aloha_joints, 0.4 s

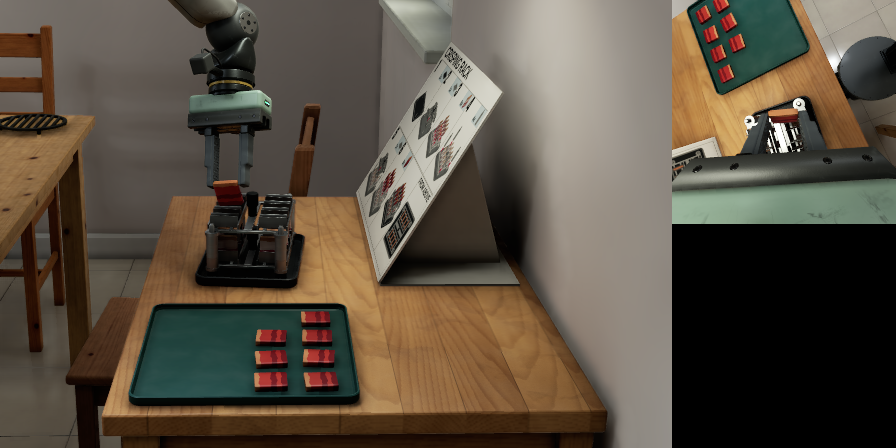R joints -22 36 2 97 -30 63 -28, 533 114 148, -2 -48 -88, -94 31 -15, 37. Torso joints 581. Base. Camera 600 -1338 564, 6 95 -31, 100 -5 2
[-0.387, 0.636, 0.041, 1.694, -0.525, 1.108, -0.482, 0.33, 0.581, 0.000, 0.000, 0.000]

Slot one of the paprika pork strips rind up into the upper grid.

[-0.474, 0.748, 0.042, 1.594, -0.617, 1.301, -0.579, 0.32, 0.581, 0.000, 0.000, 0.000]
